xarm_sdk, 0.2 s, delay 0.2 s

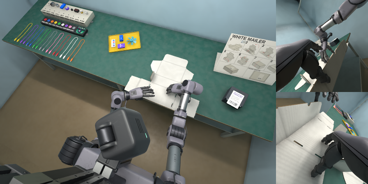R 622 -108 15, 1 2 -100, 5 100 2, 96, tips 15 -13 123, 26 105 124, 5 107 125, -16 106 122, -40 102 103. L 501 72 94, 35 -54 -76, -41 65 -65, 96, tips 10 6 123, 26 -105 124, 5 -107 125, -16 -107 122, -40 -102 103. Base. Camera 170 -109 1109, 31 23 -92, 39 -92 -10
right.set_servo_cartesian([622.5, -107.9, 15.4, 179.0, 0.6, 177.1])
right.set_gripper_position(850)
right.move_thumb(14.7, -12.8, 122.8)
right.move_index(25.9, 105.1, 124.0)
right.move_middle(5.0, 107.0, 124.8)
right.move_ring(-16.1, 106.3, 121.8)
right.move_little(-39.7, 102.0, 103.2)
left.set_servo_cartesian([501.0, 71.5, 94.4, -139.8, 0.6, -147.4])
left.set_gripper_position(850)
left.move_thumb(9.7, 6.3, 123.1)
left.move_index(25.9, -105.3, 124.5)
left.move_middle(5.0, -106.8, 125.0)
left.move_ring(-16.1, -106.5, 121.7)
left.move_little(-39.7, -102.1, 103.2)
base.move(0.0, 0.0, 0.0)

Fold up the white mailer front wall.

right.set_servo_cartesian([615.4, -110.8, -0.8, 182.6, -0.7, 176.7])
right.set_gripper_position(776)
right.move_thumb(15.7, -11.8, 122.8)
right.move_index(26.0, 105.2, 124.0)
right.move_middle(5.0, 93.5, 128.7)
right.move_ring(-16.2, 106.4, 121.8)
left.set_servo_cartesian([499.7, 139.3, 58.7, -138.0, -0.1, -141.9])
left.move_thumb(15.0, 12.3, 123.1)
left.move_index(26.1, -106.5, 124.3)
left.move_ring(-16.2, -106.5, 121.7)
base.move(0.1, 0.0, 0.0)
